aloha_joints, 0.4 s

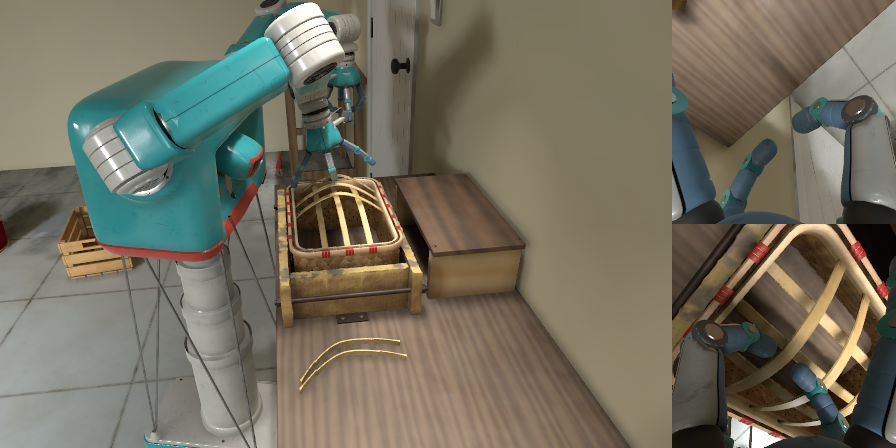R joints 124 14 -91 105 -79 67 9, 307 88 170, 23 2 -97, 24 -97 3, 21, tips 0 -17 111, 90 0 113, 0 17 112, -92 0 112. L joints 91 109 -76 135 -69 87 -119, 296 385 227, 0 0 -100, -97 -25 0, 21, tips 0 17 111, 96 0 109, 0 -17 111, -96 0 109. Torso joints 392. Base. Camera 467 -929 628, -14 86 -49, 99 14 -3
[1.590, 1.894, -1.321, 2.360, -1.200, 1.515, -2.084, 0.17, 0.000, 0.017, 0.111, 0.096, 0.000, 0.109, 0.000, -0.017, 0.111, -0.096, 0.000, 0.109, 2.163, 0.239, -1.590, 1.824, -1.386, 1.164, 0.159, 0.17, 0.000, -0.017, 0.111, 0.090, 0.000, 0.113, 0.000, 0.017, 0.112, -0.092, 0.000, 0.112, 0.392, 0.000, 0.000, 0.000]

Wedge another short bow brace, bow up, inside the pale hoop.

[1.590, 1.891, -1.321, 2.359, -1.200, 1.516, -2.082, 0.17, 0.000, 0.017, 0.111, 0.096, 0.000, 0.109, 0.000, -0.017, 0.111, -0.096, 0.000, 0.108, 2.150, 0.298, -1.526, 1.784, -1.270, 1.232, 0.043, 0.17, 0.000, -0.016, 0.111, 0.096, 0.000, 0.108, 0.000, 0.018, 0.112, -0.096, 0.000, 0.109, 0.392, 0.000, 0.000, 0.000]
